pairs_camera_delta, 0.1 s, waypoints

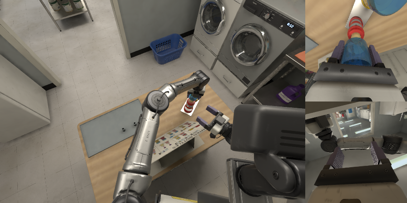R 256 62 705, -70 -58 42, -71 63 -32, 74. L 267 -38 922, 4 49 87, 97 18 -15, 58. Base. Camera 1002, -4 -49 -87

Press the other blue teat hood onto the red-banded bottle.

R: position x=+0 y=+1 z=+0 rotation rx=-0.1 ry=-0.3 rz=+0.1 | L: position x=+0 y=+14 z=+29 rotation rx=+0.3 ry=-0.2 rz=-0.6 grip=-10 | base forward=-1 left=+0 turn_left=+0.0
